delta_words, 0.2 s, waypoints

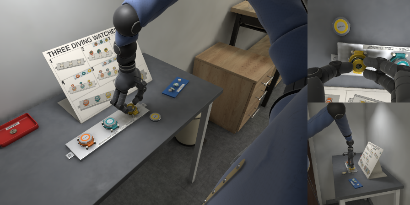R -93 585 661, 0 100 0, -68 0 -73, 21, tips 0 -24 159, 15 19 160, -15 21 161. Base. Camera 1511, 0 65 76, 100 0 0

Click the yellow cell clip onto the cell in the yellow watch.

R down 4 away 1 close 15t500505497i500496498m500494498 B500500500
